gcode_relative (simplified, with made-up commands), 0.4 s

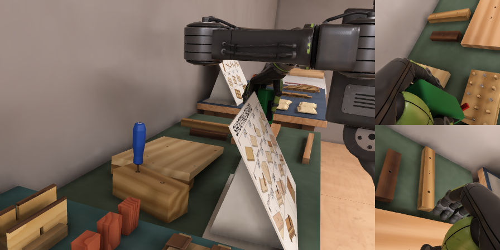R 428 -405 144, 0 -1 -100, 98 -21 0, 47, tips 15 15 125, 21 78 125, 4 78 125, -12 79 122, -27 80 109. L 292 -96 209, -2 -2 -100, -86 52 1, 35, tips 16 -19 124, 21 -69 126, 4 -69 126, -13 -67 121, -28 -65 110. Base. Camera 23 909 408, 46 -85 -26, -87 -49 7

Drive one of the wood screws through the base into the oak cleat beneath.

T1 G91 G1 X0.0 Y0.0 Z0.0 A0.0 B0.0 C0.0 S47.7
T2 G91 G1 X-0.6 Y-0.2 Z-3.3 A0.0 B0.0 C0.0 S20.2
